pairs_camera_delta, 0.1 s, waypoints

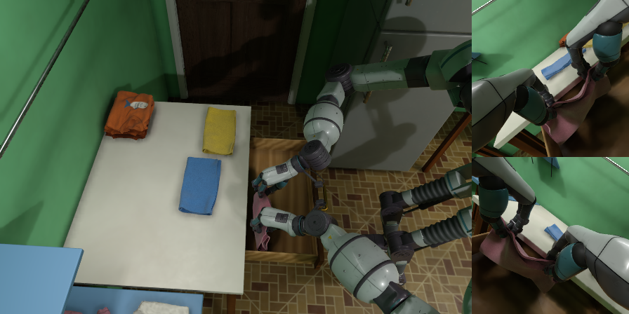R 108 136 1334, -31 60 74, -94 -6 -34, 2, tips 22 47 153, 31 69 155, 6 69 154. L 98 251 1249, -29 48 83, 91 41 7, 2, tips 23 -45 153, 31 -67 155, 6 -67 154. Base. Camera 1963, 1 -59 -81

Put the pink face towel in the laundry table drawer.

R: position x=+5 y=+13 z=+18 rotation rx=-0.1 ry=+1.5 rz=-0.8 grip=-2 thumb thumb_x=+2 thumb_y=+26 thumb_z=-10 index index_x=-2 index_y=-19 index_z=-8 middle middle_x=+0 middle_y=-6 middle_z=-3 | L: position x=+5 y=+13 z=+18 rotation rx=-0.4 ry=+1.7 rz=-1.1 grip=-1 thumb thumb_x=+2 thumb_y=-27 thumb_z=-11 index index_x=-2 index_y=+19 index_z=-9 middle middle_x=+0 middle_y=+8 middle_z=-3 | base forward=+1 left=+0 turn_left=+0.0
